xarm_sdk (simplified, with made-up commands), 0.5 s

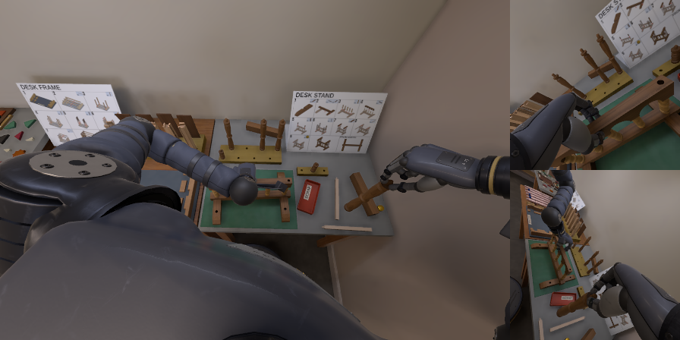R 397 -163 420, 4 9 -100, 36 93 9, 0, tips 15 38 124, 16 59 126, 7 44 67, -10 41 60, -21 40 54. L 354 176 167, 3 2 -100, -87 -49 -3, 19, tips 15 -30 124, 24 -63 125, 6 -63 125, -10 -42 56, -22 -41 51. Base. Head 27 62. Camera 108 30 801, 42 22 -88, 46 -89 0
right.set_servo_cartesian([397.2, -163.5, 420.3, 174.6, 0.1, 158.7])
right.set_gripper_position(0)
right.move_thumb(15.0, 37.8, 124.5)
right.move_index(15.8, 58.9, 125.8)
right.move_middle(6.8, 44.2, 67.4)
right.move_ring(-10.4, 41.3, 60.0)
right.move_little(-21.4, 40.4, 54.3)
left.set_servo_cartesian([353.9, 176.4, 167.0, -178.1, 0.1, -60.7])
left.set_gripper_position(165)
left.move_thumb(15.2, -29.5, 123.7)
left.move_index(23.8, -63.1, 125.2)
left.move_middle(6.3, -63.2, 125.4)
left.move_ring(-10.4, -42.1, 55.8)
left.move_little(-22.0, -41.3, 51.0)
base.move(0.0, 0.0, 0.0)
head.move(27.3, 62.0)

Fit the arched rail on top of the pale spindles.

right.set_servo_cartesian([397.0, -163.7, 420.5, 174.6, 0.1, 158.7])
right.move_thumb(15.2, 42.4, 123.5)
right.move_index(16.5, 54.0, 124.5)
right.move_middle(6.8, 44.2, 67.5)
right.move_ring(-10.6, 41.7, 59.1)
right.move_little(-20.8, 40.4, 54.5)
left.set_servo_cartesian([353.1, 175.9, 164.2, -178.1, 0.0, -60.7])
left.set_gripper_position(24)
left.move_thumb(19.2, -59.1, 111.7)
left.move_index(21.3, -47.6, 119.7)
left.move_middle(5.3, -47.7, 117.4)
left.move_ring(-10.4, -43.1, 56.8)
left.move_little(-21.4, -40.9, 51.4)
